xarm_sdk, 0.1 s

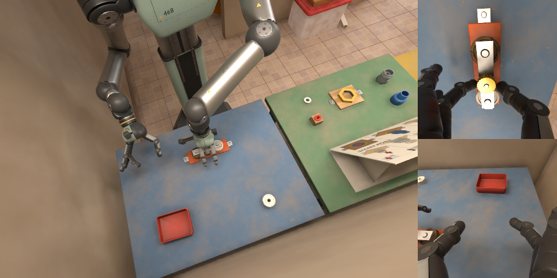R 423 -364 147, 82 -2 -57, -3 -100 0, 72, tips 0 -46 145, 23 100 131, 0 44 146, -23 100 131. L 459 -133 68, 0 0 -100, -97 26 0, 30, tips 0 24 144, 23 -77 145, 0 -24 147, -23 -81 144. Base. Camera 799 -196 903, -40 9 -91, 45 88 -11
right.set_servo_cartesian([422.9, -363.6, 146.5, -179.5, -55.5, -2.0])
right.set_gripper_position(483)
right.move_thumb(0.0, -45.7, 145.1)
right.move_index(23.0, 100.0, 131.5)
right.move_middle(0.0, 43.6, 146.4)
right.move_ring(-23.0, 100.0, 131.5)
left.set_servo_cartesian([458.9, -133.4, 67.6, -179.8, 0.1, -105.1])
left.set_gripper_position(203)
left.move_thumb(0.0, 24.4, 144.4)
left.move_index(23.0, -77.2, 145.3)
left.move_middle(0.0, -23.5, 146.8)
left.move_ring(-23.0, -81.3, 144.0)
base.move(0.0, 0.0, 0.0)

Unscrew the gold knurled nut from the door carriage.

right.set_servo_cartesian([422.7, -363.5, 146.8, -179.6, -55.5, -1.9])
right.set_gripper_position(486)
right.move_thumb(0.0, -45.5, 145.3)
right.move_index(23.0, 103.5, 128.1)
right.move_middle(0.0, 43.9, 146.4)
right.move_ring(-23.0, 103.5, 128.1)
left.set_servo_cartesian([458.9, -134.0, 67.6, -179.9, 0.1, -125.6])
left.set_gripper_position(277)
left.move_thumb(0.0, 29.3, 144.4)
left.move_index(23.0, -91.2, 137.3)
left.move_middle(0.0, -28.9, 145.9)
left.move_ring(-23.0, -94.3, 136.0)
base.move(0.1, 0.1, 0.0)
